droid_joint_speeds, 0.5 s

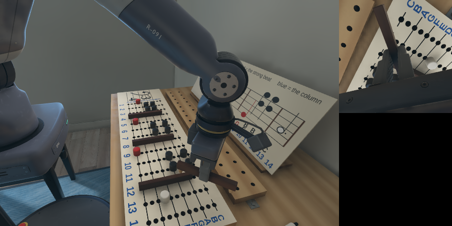R joints 27 52 75 0 53 16, 519 -238 65, -1 0 -100, -68 -73 0, 11. Torso joints 506. Base. Camera 359 -481 383, 25 83 -50, 96 -28 1

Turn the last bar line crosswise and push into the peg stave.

[0.16, -0.11, 0.23, -0.01, -0.12, -0.87, 1.00, 0.000, 0.000, 0.000, 0.000]
